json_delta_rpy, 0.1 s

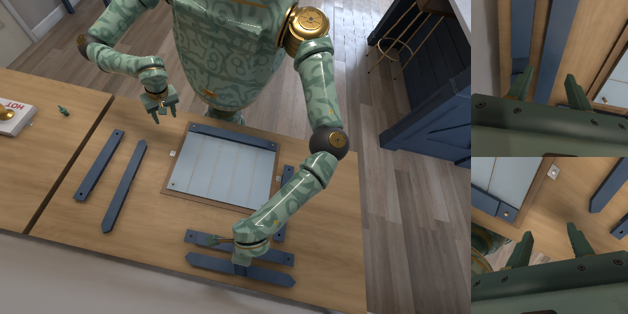R 304 -99 128, 1 0 -100, 87 -50 1, 56. L 563 349 84, 1 0 -100, -96 -26 -1, 53. Base. Camera 654 300 794, -45 -13 -89, -46 88 10

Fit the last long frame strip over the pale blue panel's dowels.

{"left": {"position": {"x": -1.1, "y": 1.1, "z": -9.5}}}
